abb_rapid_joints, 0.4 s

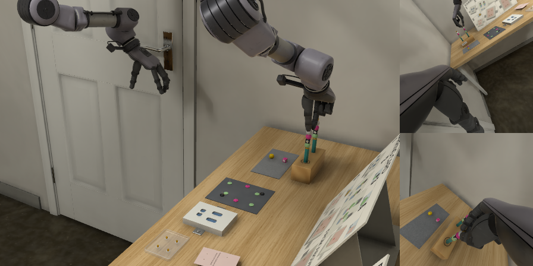R joints -38 51 109 55 -30 -19, 296 -434 164, -1 0 -100, 90 44 -1, 2, tips 15 38 124, 21 55 125, 5 54 125, -12 42 58, -28 39 52. L joints -43 -6 126 31 -68 -73, 160 156 136, 0 0 -100, -50 86 0, 96, tips 15 12 123, 26 -105 124, 5 -106 125, -16 -106 122, -40 -102 103. Torso joints 687. Base. Camera -699 -1166 699, 58 70 -42, 77 -64 1
T_ROB_R: MoveAbsJ [-37.7,51.2,109.3,55.0,-30.1,-18.6], vmax, fine, tool0;
T_ROB_R: g_MoveTo 1.9;
T_ROB_R: Set_thumb [14.6,37.6,123.9];
T_ROB_R: Set_index [21.1,54.7,125.3];
T_ROB_R: Set_middle [5.0,54.2,125.4];
T_ROB_R: Set_ring [-11.6,41.7,57.7];
T_ROB_R: Set_little [-27.5,39.1,52.1];
T_ROB_L: MoveAbsJ [-43.3,-5.8,125.5,31.4,-67.8,-72.6], vmax, fine, tool0;
T_ROB_L: g_MoveTo 96.0;
T_ROB_L: Set_thumb [15.0,12.0,123.1];
T_ROB_L: Set_index [25.9,-105.4,124.4];
T_ROB_L: Set_middle [5.0,-106.2,125.3];
T_ROB_L: Set_ring [-16.1,-106.3,121.7];
T_ROB_L: Set_little [-39.7,-102.0,103.2];
Set_torso [686.6];
Set_base [0.0,0.0,0.0];

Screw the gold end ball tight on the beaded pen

T_ROB_R: MoveAbsJ [-37.9,37.3,110.7,12.4,-35.3,29.1], vmax, fine, tool0;
T_ROB_R: g_MoveTo 0.0;
T_ROB_R: Set_thumb [15.7,44.7,121.7];
T_ROB_R: Set_index [21.1,51.0,124.1];
T_ROB_R: Set_middle [5.0,50.9,124.0];
T_ROB_R: Set_ring [-11.4,41.1,58.2];
T_ROB_R: Set_little [-27.1,38.6,52.5];
T_ROB_L: MoveAbsJ [-43.3,-5.7,125.6,31.4,-67.8,-72.6], vmax, fine, tool0;
